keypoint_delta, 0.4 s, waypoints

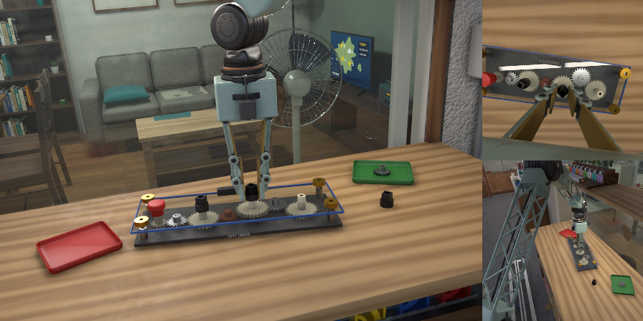R -8 408 885, 0 100 0, 100 0 7, 28. Base. Camera 495, -3 36 93, 100 7 0

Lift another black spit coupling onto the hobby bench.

R476493350528499502472499498 B500500500
